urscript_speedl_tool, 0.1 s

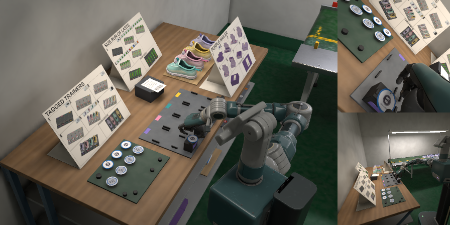R 109 1209 1264, 1 99 10, -94 -2 34, 35, tips 15 12 111, 15 81 112, 6 43 74, -10 41 66, -22 39 60. Base. Camera 2115, 0 65 76, 100 0 0

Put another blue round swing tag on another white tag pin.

speedl(in_tool([0.138, 0.162, -0.023, 0.03, 0.07, 0.42]), a=5)
rq_move(163)
set_thumb([0.000, 0.000, 0.000])
set_index([0.000, 0.000, 0.000])
set_middle([0.000, 0.000, 0.000])
set_ring([0.000, 0.000, 0.000])
set_little([0.000, 0.000, 0.000])
set_base([0.000, 0.000, 0.00])
